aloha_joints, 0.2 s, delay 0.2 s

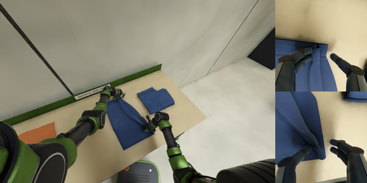R joints -15 -4 90 33 -92 69, 422 -80 849, 16 -4 -99, 53 -84 12, 47, tips 0 -32 145, 12 31 146, -12 31 147. L joints 8 33 36 52 -52 84, 702 230 851, 19 -2 -98, 53 -84 12, 47, tips 0 33 145, 12 -31 146, -12 -31 147. Torso joints 771. Base. Head 4 53. Camera 108 7 1769, 60 5 -80, 8 -100 0
[0.134, 0.583, 0.622, 0.905, -0.899, 1.471, 0.37, 0.000, 0.033, 0.145, 0.012, -0.031, 0.146, -0.012, -0.031, 0.147, -0.255, -0.066, 1.577, 0.582, -1.599, 1.207, 0.37, 0.000, -0.032, 0.145, 0.012, 0.031, 0.146, -0.012, 0.031, 0.147, 0.771, 0.000, 0.000, 0.000, 0.077, 0.921]

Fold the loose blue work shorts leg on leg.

[0.080, 0.543, 0.673, 0.950, -0.798, 1.431, 0.37, 0.000, 0.032, 0.145, 0.012, -0.031, 0.146, -0.012, -0.031, 0.146, -0.185, -0.037, 1.547, 0.575, -1.637, 1.147, 0.37, 0.000, -0.033, 0.145, 0.012, 0.032, 0.146, -0.012, 0.031, 0.146, 0.771, 0.000, 0.000, 0.000, 0.077, 0.921]
